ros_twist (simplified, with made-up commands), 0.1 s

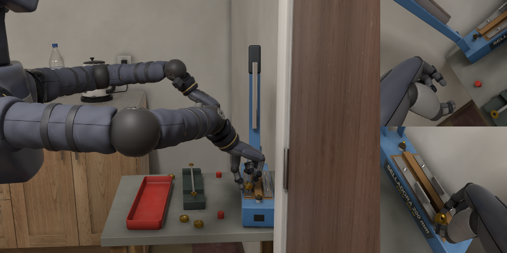R 668 -59 82, 5 0 -100, 96 27 5, 8, tips 16 32 124, 15 64 125, 7 45 63, -10 43 56, -22 42 51. L 622 274 152, 0 0 -100, -97 24 0, 19, tips 15 -23 125, 15 -70 126, 6 -43 74, -10 -41 66, -22 -39 59. Base. Camera 375 -1163 525, 13 96 -24, 99 -14 -2

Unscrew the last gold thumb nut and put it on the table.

right_twist: {linear: {x: 0.002, y: 0.004, z: 0.006}, angular: {x: 0.05, y: -0.07, z: 0.46}}
right_gripper: {position: 0.000}
right_thumb: {thumb_x: 0.000, thumb_y: 0.000, thumb_z: 0.000}
right_index: {index_x: 0.000, index_y: 0.000, index_z: 0.000}
right_middle: {middle_x: 0.000, middle_y: 0.000, middle_z: 0.000}
right_ring: {ring_x: 0.000, ring_y: 0.000, ring_z: 0.000}
right_little: {little_x: 0.000, little_y: 0.000, little_z: 0.000}
left_twist: {linear: {x: 0.000, y: 0.000, z: 0.000}, angular: {x: 0.00, y: 0.00, z: 0.00}}
left_gripper: {position: 0.019}
left_thumb: {thumb_x: 0.000, thumb_y: 0.000, thumb_z: 0.000}
left_index: {index_x: 0.000, index_y: 0.000, index_z: 0.000}
left_middle: {middle_x: 0.000, middle_y: 0.000, middle_z: 0.000}
left_ring: {ring_x: 0.000, ring_y: 0.000, ring_z: 0.000}
left_little: {little_x: 0.000, little_y: 0.000, little_z: 0.000}
cmd_vel: {linear: {x: 0.000, y: 0.000}, angular: {z: 0.00}}
